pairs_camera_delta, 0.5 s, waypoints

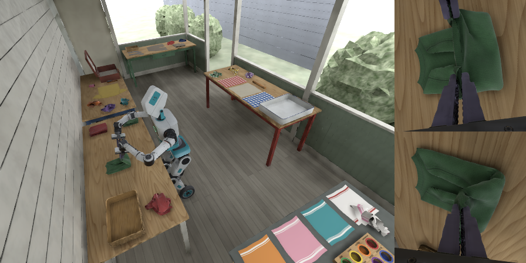R -805 189 1973, 1 99 16, 87 -9 48, 4. L -750 257 1885, -36 59 73, 87 -8 49, 7. Base. Camera 1506, -5 -77 -64

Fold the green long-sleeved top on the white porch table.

R: position x=-76 y=+39 z=-18 rotation rx=-1.9 ry=-1.7 rz=+3.0 grip=-4 | L: position x=-75 y=+39 z=-17 rotation rx=-1.7 ry=-1.9 rz=+2.1 grip=+1 | base forward=+0 left=+0 turn_left=+0.0
